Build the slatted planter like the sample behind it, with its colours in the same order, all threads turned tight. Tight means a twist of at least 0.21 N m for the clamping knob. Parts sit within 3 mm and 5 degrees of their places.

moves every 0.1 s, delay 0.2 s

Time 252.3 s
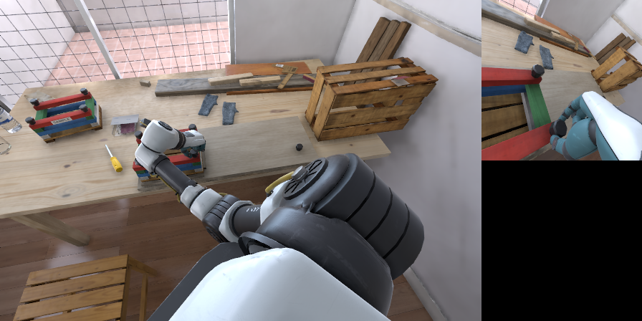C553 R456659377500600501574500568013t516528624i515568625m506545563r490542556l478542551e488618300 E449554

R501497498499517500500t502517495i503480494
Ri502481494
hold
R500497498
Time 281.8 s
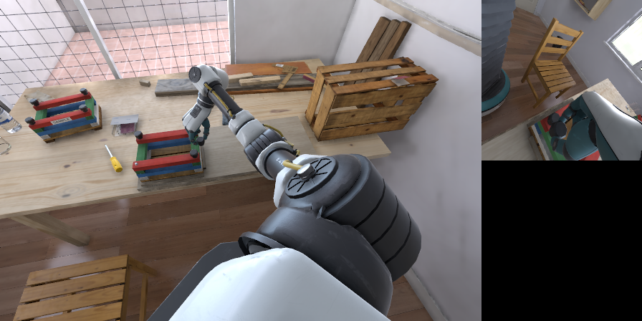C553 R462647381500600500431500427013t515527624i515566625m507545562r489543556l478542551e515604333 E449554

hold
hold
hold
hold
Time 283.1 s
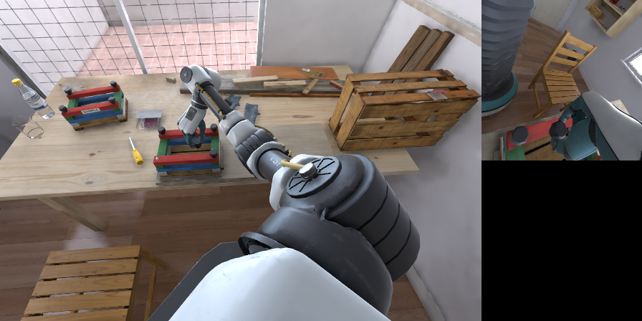C553 R460647380500600500437500423013t515527624i515566625m507545562r489543556l478542551e511604333 E449554

B519499557
B514499543
B508499528
hold
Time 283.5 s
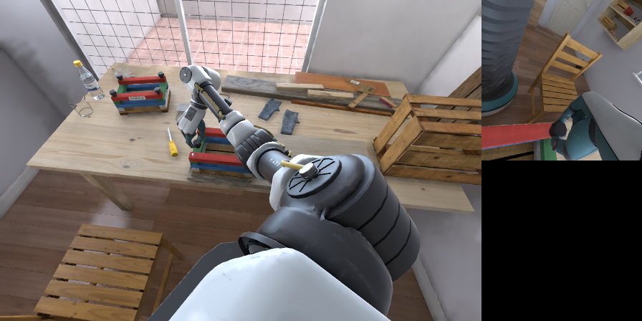C553 R461648379501600500437500423013t515527624i515566625m507545562r489543556l478542551e513604331 E449554

hold
hold
hold
hold
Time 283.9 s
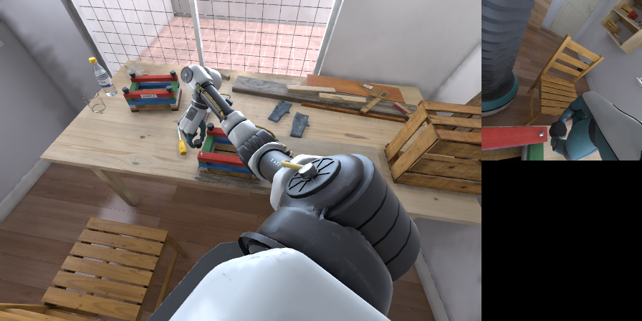C553 R461647380500600500437500423013t515527624i515566625m507545562r489543556l478542551e512604333 E449554

hold
hold
hold
hold
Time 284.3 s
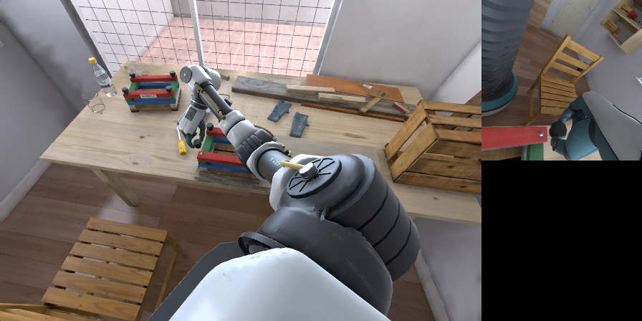C553 R461647380500600500437500423013t515527624i515566625m507545562r489543556l478542551e512604332 E449554

hold
hold
R502501498
R503503498
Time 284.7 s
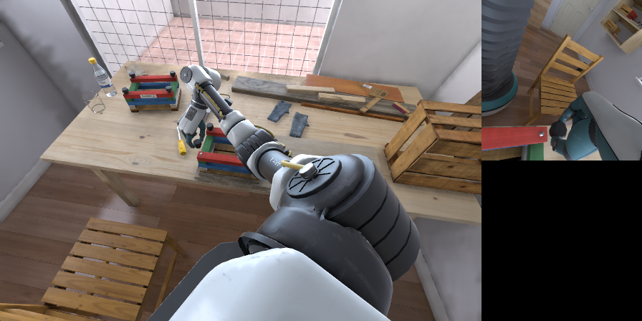C553 R461647380500600500437500423013t515527624i515566625m507545562r489543556l478542551e512604333 E449554

hold
hold
R501498498
hold
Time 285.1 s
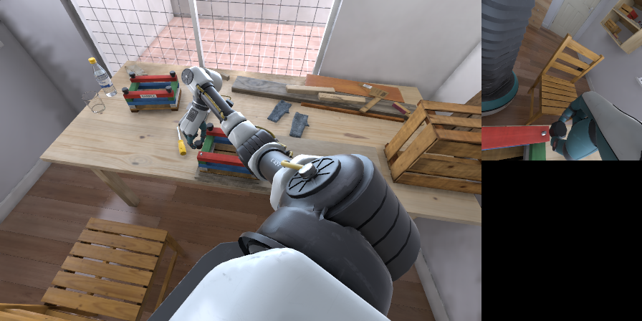C553 R461649380500600500437500423013t515527624i515566625m507545562r489543556l478542551e513605332 E449554

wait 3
R501498498
hold
hold
R500498498
hold
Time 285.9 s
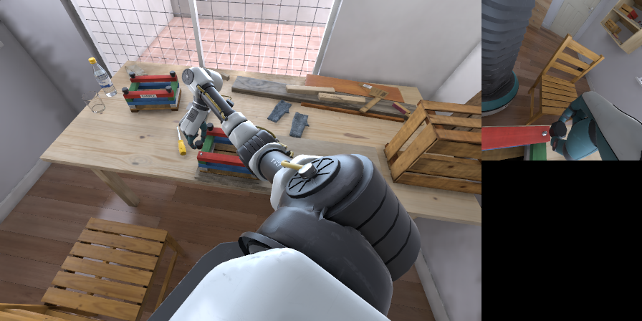C553 R462649380500600500437500423013t515527624i515566625m507545562r489543556l478542551e513605332 E449554

hold
R500506497
R500514495
R501519495
R501518497
R500514498
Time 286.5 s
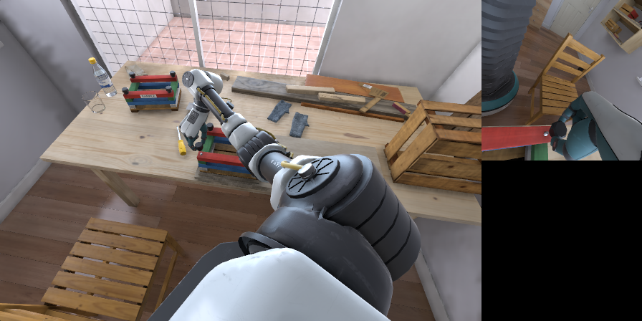C553 R462652379500600500437500423013t515527624i515566625m507545562r489543556l478542551e513606331 E449554

R500510498500502500500
R500504499501512500500
R500501498501524500500t502520494
R500501499500540500500
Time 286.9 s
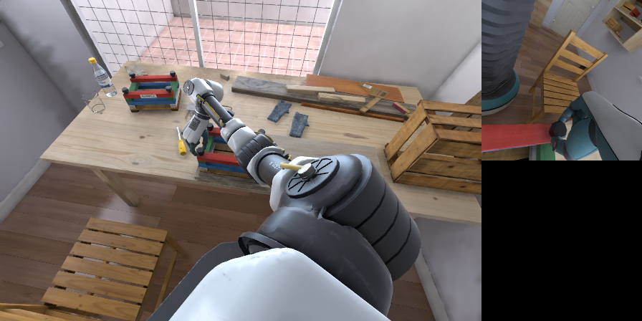C553 R462658379500600500435500424013t515527624i515565625m507545562r489543556l478542551e514607330 E449554

R500501499500551501500
R500500499500556501500t502521493i503481494
R500500498500556501500t502522493i503480493
R499500498500556501500
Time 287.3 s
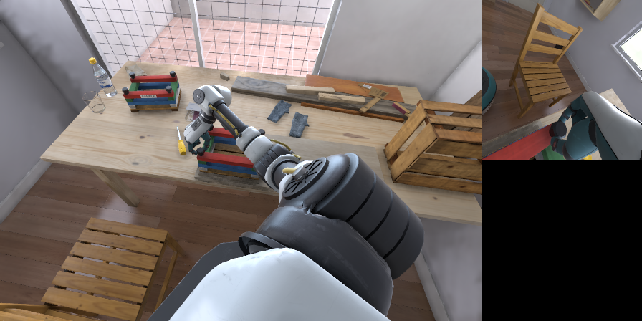C553 R462658379501600500405501470013t515527624i515566625m507545562r489543556l478542551e532614324 E449554

R499500499500556501500t503521493
R499500499500556500500
R499500499501558500500
R500500499501559500500
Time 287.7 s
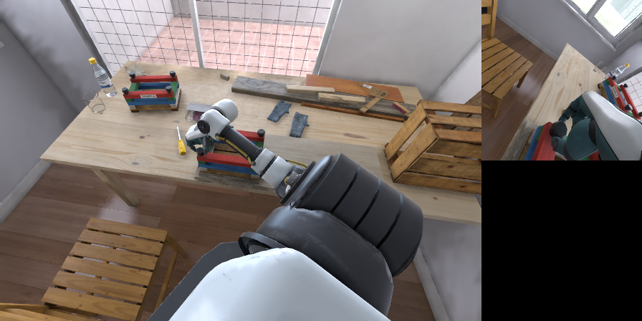C553 R462658379500600499410500543013t514527624i515566625m507545562r489543556l478542551e536623311 E449554

R500500499501559500500
R500500499500559500500
R500500499500559499500t503522493i504479493
R500500499500559499500
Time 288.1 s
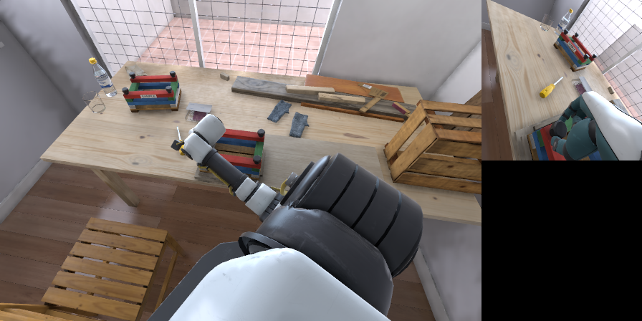C553 R462658379499600500466500594013t514527624i515566625m507545562r489543556l478542551e520629297 E449554

R500500499500559499500
R500500499500559499500t504523493
R500500499500559499500i502478492
R500500499500559499500
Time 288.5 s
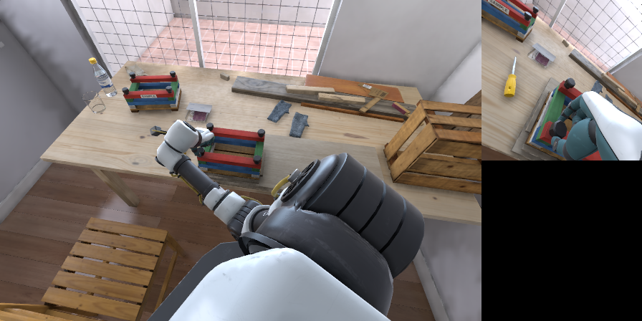C553 R462658380499600500542501591013t514527624i517566625m507545562r489543556l478542551e501625298 E449554

R500500498500558500500
R500500498500542499500
R500499498500520499500t504522493i503479493
hold
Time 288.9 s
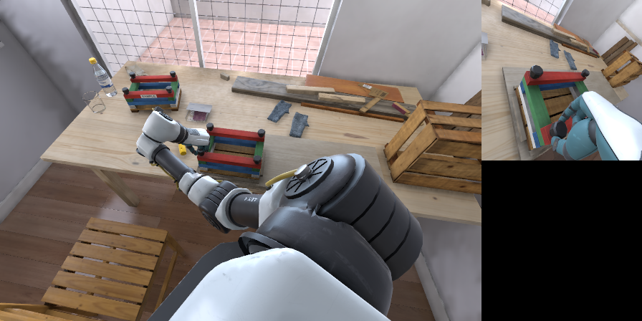C553 R462658379499600500593501536013t514527624i515566625m507545562r489543556l478542551e488614308 E449554

Rt504521493i503480493
hold
Rt502513497i502488497
R500500498500498500500t500502500i500498500
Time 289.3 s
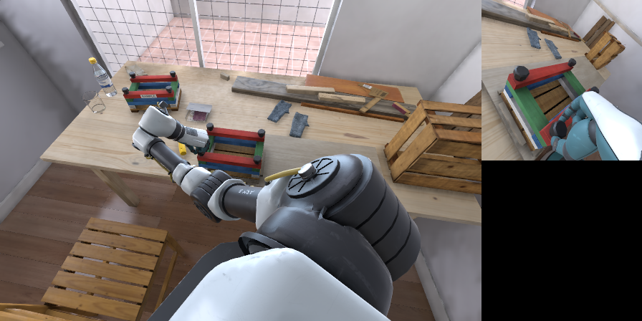C553 R462658379500600500596500527013t515527624i515566625m507545562r489543556l478542551e487613308 E449554

R500500498500495500500t500498500i500501500
R501500498500490500500t500496500i500503500
R501499499500481500500t500492500i500507500m500499502r500499501l500499501
R500498499500465501500t500493500i500508500m500499506r500499502l501497503
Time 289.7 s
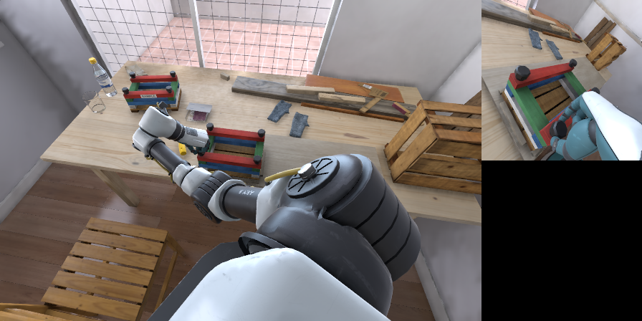C553 R462658379500600500595500532016t515526624i515568625m507545562r489543556l478542551e488615307 E449554

R500498498500452501500i500505500m500498507r500500505l501497506
R501498498500445500500i500501500m500499507r500499504l501499504
R501497498501444500500m500500506r500499507l500500502
R501497499501444500500l500500502
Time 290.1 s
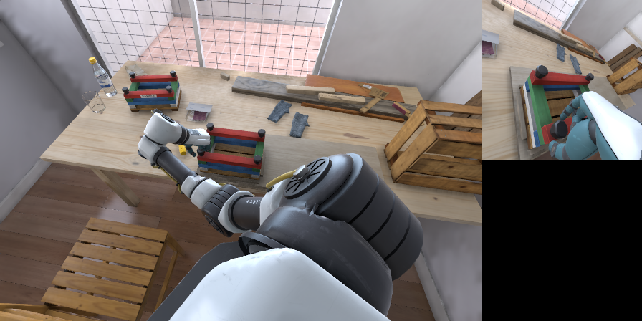C553 R462659379499600499568501573026t515519624i515576625m507543569r490542559l478539555e499624298 E449554

R500498499501444500500
R500498499500444500500r500500502
R500498499500444500500l501500502
R500498499500444500500
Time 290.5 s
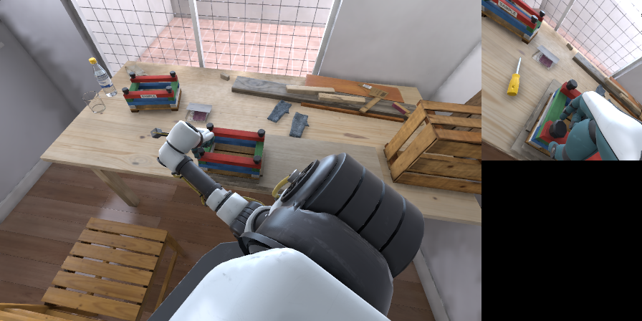C553 R462658379500600500499500600026t515518624i515575625m507543574r490541565l478539557e516629296 E449554

R499499499500443500500
R499499499499443500500
R499498499499444500500l500500501
R500498500499446501500
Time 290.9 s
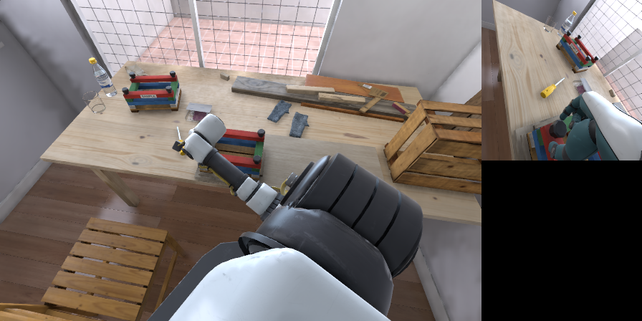C553 R462658379501600501429500571026t515518624i515575625m507543574r490540566l479539559e534625307 E449554

R500498500499446501500
R500498500499446500500
R500497499499446500500
R499497499499446500500
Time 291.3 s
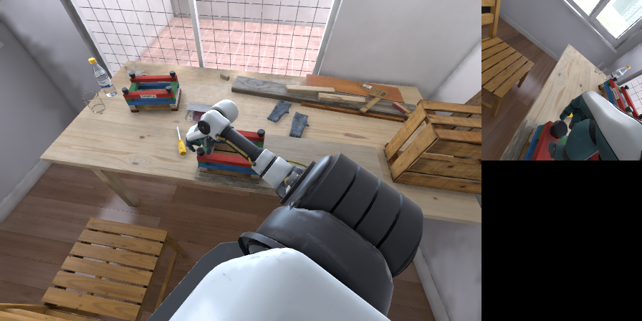C553 R462658379500600501400500505026t515518624i515575625m507543574r490540566l478539560e535616320 E449554

R499498499499445500500
R499498499499445499500
R500497499499449499500
R500496498499466499500
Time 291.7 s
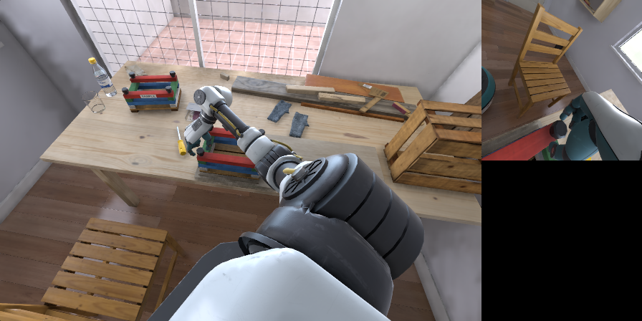C553 R462658379500600501423500436026t515518624i515575625m507543574r490540566l478539560e516608329 E449554

hold
R502498497500497499500
hold
hold
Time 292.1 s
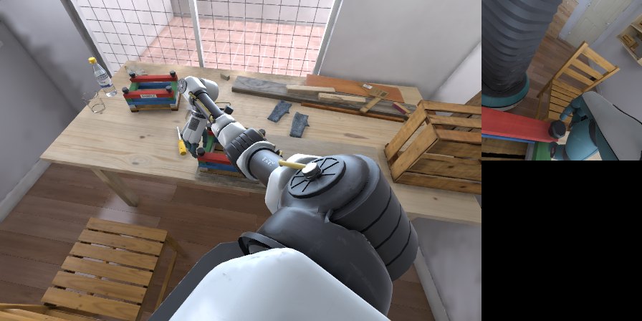C553 R462658379500600500453500412026t515518624i515575625m507543574r490540566l478539560e506603332 E449554

R500498499500501500500t500510500i500495500
R500498499500503500500
R501498499500506500500t500504500i500495500
R501498498501511500500t500503500i500495500
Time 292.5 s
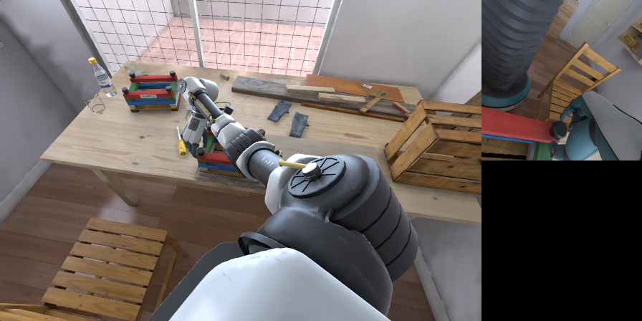C553 R462658379500600500453500412020t515523624i515573625m507543574r490540566l478539560e505603332 E449554

R501499498501527500500t500498500i500497500
R501498498500544500500t501509498i502490498r500500499l501500499
R502498498500554501500t502522493i503479493m500500497r500500497l501500497
R501498498500556501500t504530489i505470488
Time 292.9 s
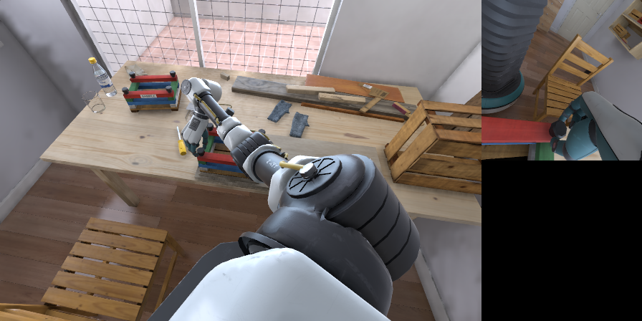C553 R463658379501600500432501427016t515525624i515569626m507543574r490540566l478539560e518609329 E449554

R500498498500555501500t504527491i505472489m500500497r500500497l501500497
R500497499500555500500t504525492i505473490m500500497r500500497
R500497498501554500500t504524492i502474490m500500497l501501498
R500498497501554501500t507523492m500500497r500500497l500500498
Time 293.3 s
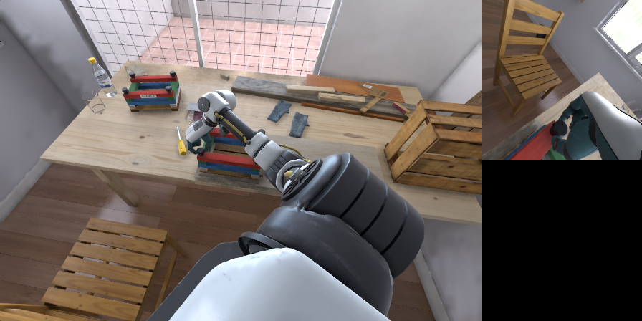C553 R462658379501600500400501492011t513528624i522567625m507543570r490540563l479539556e536616320 E449554

R500498498501554501500t506518495i498481494m500500497l500500498
R500497499501555500500t506516496i499482495m500500497r500501497l500500498
R500497499501557499500t505517495i500481494m500500497r500501497l500501498
R500498499501557499500t502516495i502482494
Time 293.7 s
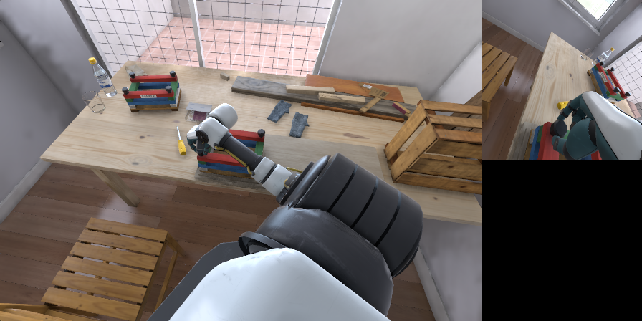C553 R462658379500600499420500560012t515528624i516568625m507543566r490540560l479540554e535625306 E449554

R500498499501557499500t500513496i502484495m500501498r500501498l500501499
R500498499501556499500t499512497i502486496l500501499
R500497499500556499500t499510497i502487497m500501499r500501499
R500497499500556500500t498507498i501491498r500501499l500501499
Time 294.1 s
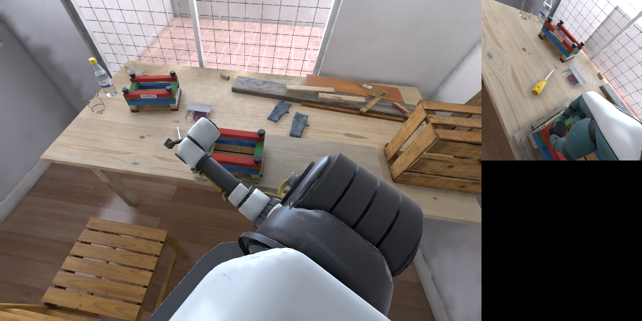C553 R463658379500600500485500599013t518528624i515568625m507544563r490541557l478541552e516629295 E449554

R500498499501556499500t498505499i501493499
R500498499501556499500
R500498499500556499500t499508498i501492498l501500501
R501498499500555500500t500507498
